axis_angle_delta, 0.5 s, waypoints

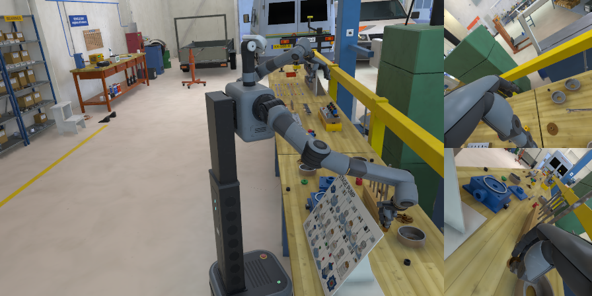R 419 -569 80, 0 -1 -100, 38 93 -1, 9, tips 16 32 122, 24 57 123, 6 58 122, -13 40 59. L 545 183 543, 0 0 -100, -100 0 0, 96, tips 17 13 122, 29 -106 123, 6 -107 125, -18 -107 121. Base. Camera -490 -1492 933, 23 90 -38, 96 -27 -7

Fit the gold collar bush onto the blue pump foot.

right position: 0.0 0.0 0.5; rotation: 1.00 0.07 0.04 0.2; gripper: 0.0; thumb: 0.7 3.6 -1.9; index: -0.1 -1.4 -0.6; middle: 0.0 -1.3 -0.6; ring: 0.0 0.1 -0.1
left position: 0.1 0.0 0.0
